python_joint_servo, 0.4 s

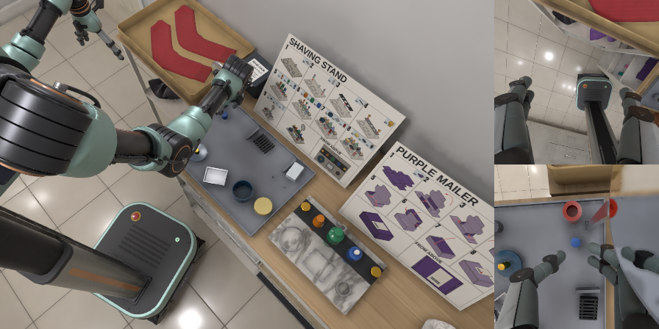R joints 21 3 63 16 -80 15, 540 -204 84, 7 24 -97, 95 -32 -1, 32, tips 0 -25 146, 12 24 147, -12 24 147. L joints 14 -1 92 -1 -106 90, 491 232 188, 0 0 -100, 0 -100 0, 126, tips 0 75 145, 12 -74 147, -12 -74 147. Torso joints 918. Base. Camera 6 -569 1032, 36 20 -91, 47 -88 0
right.servo_j([0.358, 0.045, 1.098, 0.287, -1.391, 0.265])
right.gripper.move(0.032)
right.move_thumb(0.000, -0.025, 0.146)
right.move_index(0.012, 0.024, 0.147)
right.move_middle(-0.012, 0.024, 0.147)
left.servo_j([0.247, -0.019, 1.610, -0.020, -1.856, 1.570])
left.gripper.move(0.126)
left.move_thumb(0.000, 0.075, 0.145)
left.move_index(0.012, -0.074, 0.147)
left.move_middle(-0.012, -0.074, 0.147)
torso.move(0.918)
base.move(0.000, 0.000, 0.000)

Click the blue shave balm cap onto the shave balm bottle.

right.servo_j([0.380, 0.032, 0.995, 0.281, -1.305, 0.246])
right.move_thumb(0.000, -0.026, 0.146)
left.servo_j([0.247, -0.018, 1.610, -0.018, -1.856, 1.570])
